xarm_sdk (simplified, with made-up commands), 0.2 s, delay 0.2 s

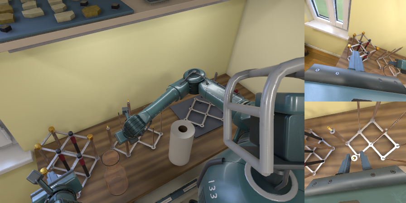R 527 -116 144, 44 -20 -88, -40 -92 0, 29. L 537 205 317, 82 -30 -49, -34 -94 1, 0. Base. Camera 123 308 906, 38 -62 -69, -85 -52 -1
right.set_servo_cartesian([526.8, -115.6, 144.4, 179.9, -28.9, -23.7])
right.set_gripper_position(224)
left.set_servo_cartesian([537.4, 204.9, 317.3, 179.3, -60.5, -19.3])
left.set_gripper_position(0)
base.move(0.0, 0.0, 0.0)

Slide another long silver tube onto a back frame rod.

right.set_servo_cartesian([524.4, -123.2, 203.9, 179.9, -28.9, -23.7])
